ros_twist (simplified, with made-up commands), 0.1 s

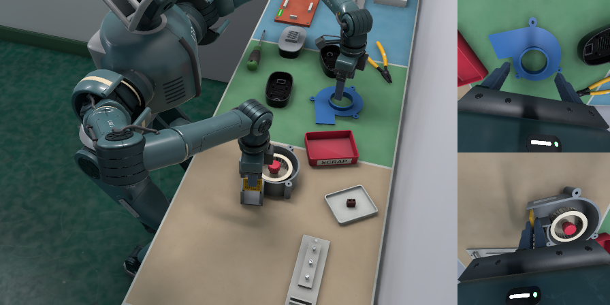R 388 -161 92, 0 0 -100, -33 94 0, 4. L 480 270 75, 0 0 -100, 3 100 0, 92. Base. Camera 685 -856 1062, -30 58 -76, 90 44 -2

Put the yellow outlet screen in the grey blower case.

right_twist: {linear: {x: 0.002, y: -0.001, z: -0.012}, angular: {x: 0.00, y: 0.00, z: 0.00}}
right_gripper: {position: 0.005}
left_twist: {linear: {x: 0.000, y: 0.000, z: 0.000}, angular: {x: 0.00, y: 0.00, z: 0.00}}
left_gripper: {position: 0.092}
cmd_vel: {linear: {x: 0.000, y: 0.000}, angular: {z: 0.00}}
